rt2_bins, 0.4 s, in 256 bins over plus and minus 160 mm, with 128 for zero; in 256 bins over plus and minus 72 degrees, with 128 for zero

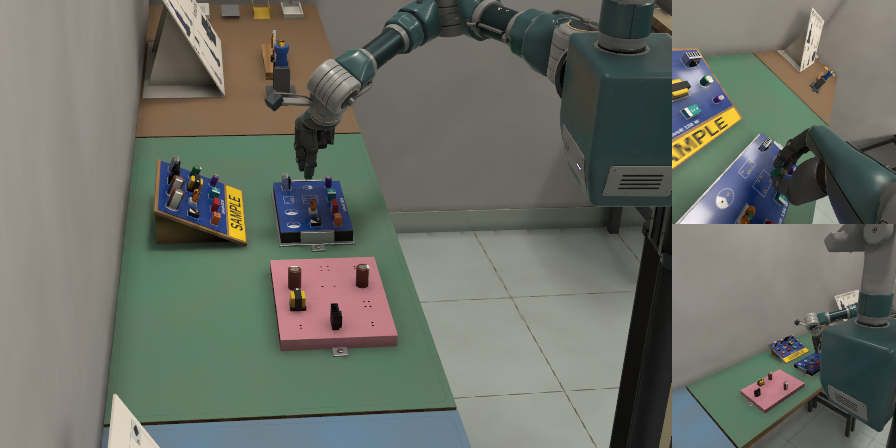R 499 -351 93, 0 0 -100, 21 -98 0, 8, tips 15 34 124, 24 56 125, 6 57 125, -11 42 56, -22 42 51. Base. Camera 575 1558 954, -6 -89 -46, -100 6 3

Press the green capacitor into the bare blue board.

0 127 96 115 128 128 114 255 128 128 128 128 128 128 128 128 128 128 128 128 128 128 128 128 128 128
